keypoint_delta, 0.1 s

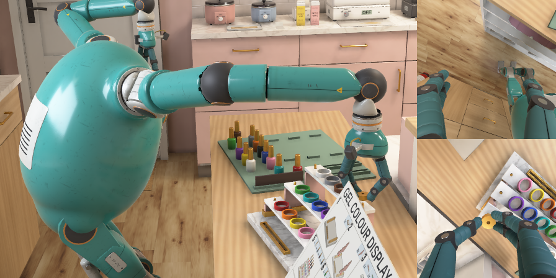R 309 583 1228, 1 100 0, -81 1 58, 15, tips 0 -15 145, 12 16 146, -12 18 147. L -229 532 2169, 0 100 0, 42 0 -91, 126, tips 0 75 145, 12 -74 147, -12 -74 147. Base. Camera 750, -1 34 94, 100 4 0

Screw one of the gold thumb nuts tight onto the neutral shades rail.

R500505500488500509512500491t500508497i500493498m500493497 B500500500
